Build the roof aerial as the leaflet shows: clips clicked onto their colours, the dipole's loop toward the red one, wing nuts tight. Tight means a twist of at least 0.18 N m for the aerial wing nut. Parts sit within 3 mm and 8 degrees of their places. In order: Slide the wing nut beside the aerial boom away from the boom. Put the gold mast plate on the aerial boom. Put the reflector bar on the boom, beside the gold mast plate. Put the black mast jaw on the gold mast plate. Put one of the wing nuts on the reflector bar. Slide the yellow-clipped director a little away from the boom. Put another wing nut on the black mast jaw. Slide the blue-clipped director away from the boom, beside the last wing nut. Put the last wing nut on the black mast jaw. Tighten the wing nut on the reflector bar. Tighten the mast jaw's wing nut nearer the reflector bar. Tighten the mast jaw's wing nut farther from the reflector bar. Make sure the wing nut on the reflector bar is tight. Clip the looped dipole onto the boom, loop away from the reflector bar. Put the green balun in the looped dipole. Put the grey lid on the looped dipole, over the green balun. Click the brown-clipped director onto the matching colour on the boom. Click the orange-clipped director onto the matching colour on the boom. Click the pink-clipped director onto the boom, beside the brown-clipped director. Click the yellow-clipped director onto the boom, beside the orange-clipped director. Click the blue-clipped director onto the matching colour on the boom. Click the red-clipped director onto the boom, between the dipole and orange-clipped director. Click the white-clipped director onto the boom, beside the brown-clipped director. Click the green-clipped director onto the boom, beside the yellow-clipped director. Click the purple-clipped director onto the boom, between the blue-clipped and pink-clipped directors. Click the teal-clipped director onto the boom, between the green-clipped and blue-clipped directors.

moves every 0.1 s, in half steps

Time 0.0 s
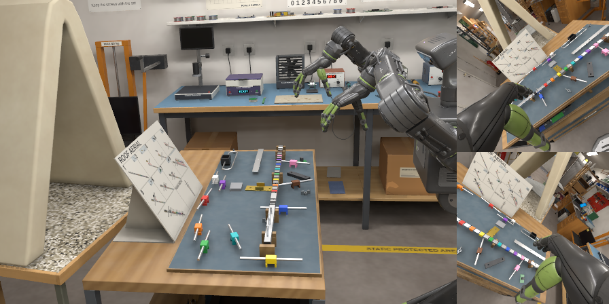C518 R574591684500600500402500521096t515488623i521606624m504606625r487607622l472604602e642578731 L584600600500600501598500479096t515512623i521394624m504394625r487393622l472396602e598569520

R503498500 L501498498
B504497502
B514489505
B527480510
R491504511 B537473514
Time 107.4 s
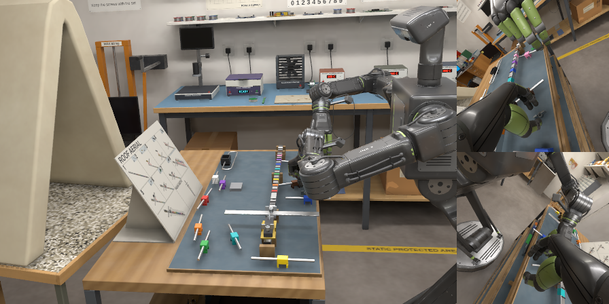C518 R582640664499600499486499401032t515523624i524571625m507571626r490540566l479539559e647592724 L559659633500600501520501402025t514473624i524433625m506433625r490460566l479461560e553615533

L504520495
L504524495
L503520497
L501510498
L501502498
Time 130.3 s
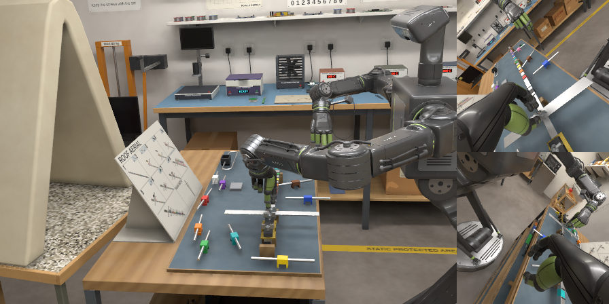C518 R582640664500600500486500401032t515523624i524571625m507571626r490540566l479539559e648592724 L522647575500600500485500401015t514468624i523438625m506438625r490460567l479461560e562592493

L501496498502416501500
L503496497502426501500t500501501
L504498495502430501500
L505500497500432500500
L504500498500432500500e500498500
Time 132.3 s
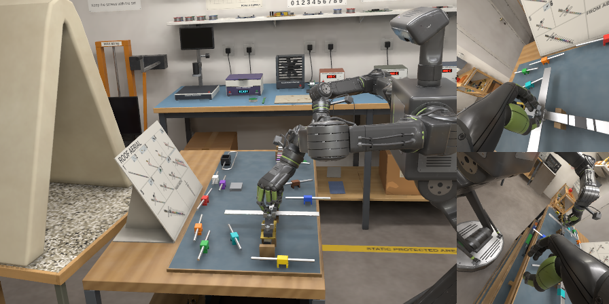C518 R582640664499600500486499401032t515523624i524571625m507571626r490540566l479539559e648592724 L524651574500600501593500537017t515470625i524438626m506438625r490460567l479461560e554583509

L497498500500618500500e547488401
L497498500500612500500t500499499i499501499
L500498500502602501500
L500498500503590500500e531488458
L500496500503576500500
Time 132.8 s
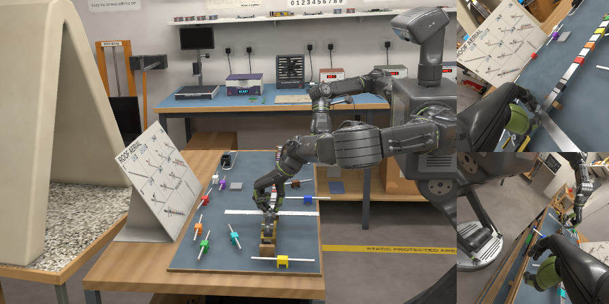C518 R582640664499600500485499401032t515523624i524571625m507571626r490540566l479539559e648592724 L523651574500600499582500443017t515469624i523437625m506438625r490460567l479461560e565580490

L500496500503564500500t500499500
L500496500503560500500t500497499m500502499r500500499l500500499
L497496500502558501500t500491498i500504499m500504499r500500497l500500498
L499498502502558501500t501487496i499506498m500506497l501500497e496530499
L499496502500560500500t500489497m500504499r500500497e494558498
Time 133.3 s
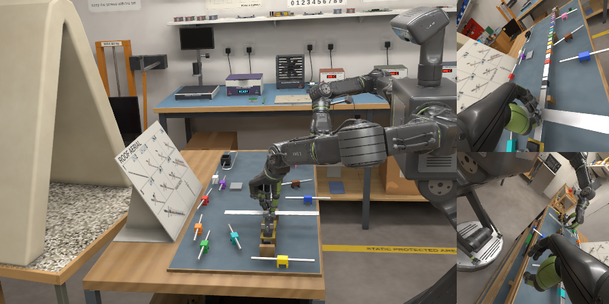C518 R582640664499600500486499401032t515523624i524571625m507571626r490540566l479539559e648592724 L523651575499600500538500408010t516465623i523439625m506442624r490460564l479461558e566581488

L500496500500560500500t500493498r500500497l501499497e490566505
L500498503502570501500t499496499i500502500m500500501r500500497e486572519
L502498504500588500500t499499500i501500501m500499501r500500497l500500498e473566543
L502498504500604500500t498501501i501499501m500498501r500500497l500500498
L503500505500614500500t498502501m500498501r500499498l500499498
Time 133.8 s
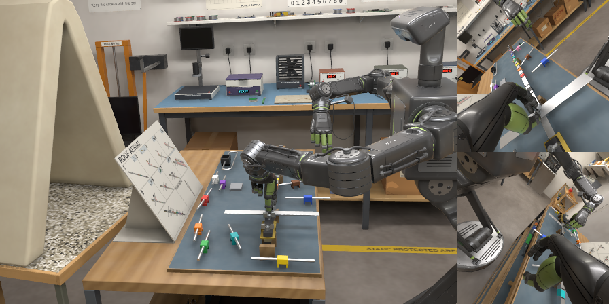C518 R582640664499600500485500401032t515523624i524571625m507571626r490540566l479539559e648592724 L522650575499600501466500406008t516464624i524439625m506442624r490460560l479460554e560597497

L505500504499618502500t498502500r500498500l500499500
L506498502499620502500m500498501r500499502l500500502e457494609
L507496501497590500500i500499500
L503490500497502500500t498500500m500499500r500501502l500501502
L500484494497422500500t499500500r500501502l501501502
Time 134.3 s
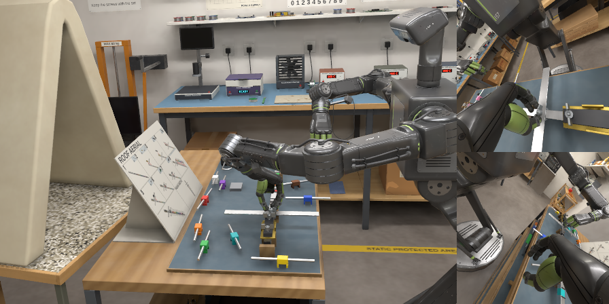C518 R582641665499600499486499401032t515523624i524571625m507571626r490540566l479539559e648592724 L523650577499600502412500452014t516468624i524438625m506440625r490459561l478460556e552598515

L498480490498388499500t499501500m500498500l500500503
L499484492500382500500r500500502l500500502
L500490494500386500500m500498500r500500502l500500502
L501492496500392500500r500500502e543458426
L503496497502408501500r500500502e532436448
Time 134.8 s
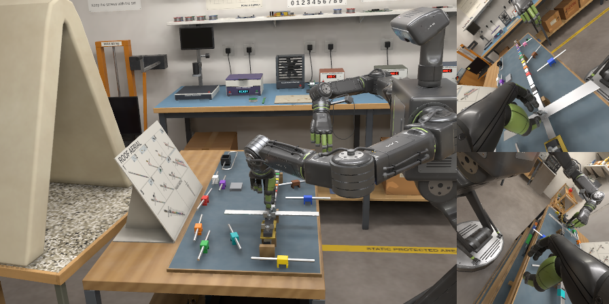C518 R582640664499600500486500401032t515523624i524571625m507571626r490540566l479539559e648592724 L522647575500600500497500400016t515469624i524438625m506438625r490460565l478461559e563594491

L503498497502422501500
L503500497502430501500e516460482
L504500495500432500500e511476488
L507496495500432500500
L505498497500432500500
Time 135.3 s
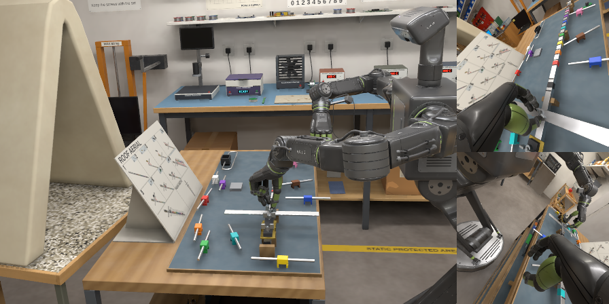C518 R582640664499600499485499401032t515523624i524571625m507571626r490540566l479539559e648592724 L523647574500600500556500417016t515469624i524438625m506438625r490460566l479461559e568585486

L503500497500430500500
L501498498500420500500
L503496500500412500500
L504498498500402500500
L504498498500392500500e451504580
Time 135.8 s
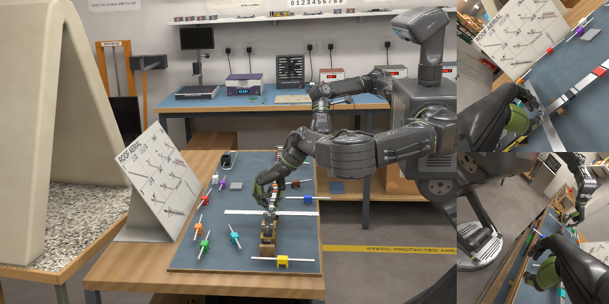C518 R582640664499600500486499401032t515523624i524571625m507571626r490540566l479539559e647592724 L523647574500600500597500476016t515469624i524438625m506438625r490460566l479461559e561587494

L504500501499384502500
L506504502499380502500e453506611
L509512502498382499500e463476614
L507516501500382497500e475446614
L504512501498406499500e487450587
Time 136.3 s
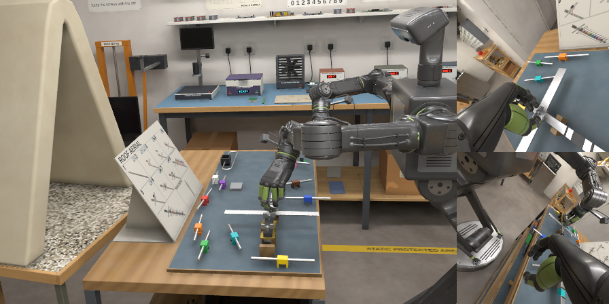C518 R582640664499600500486499401032t515523624i524571625m507571626r490540566l479539559e648592724 L525650575500600501558499582016t515469624i524438625m506438625r490460566l479461559e550583522

L503502500500454500500e496474544
L503500497
hold
hold
hold
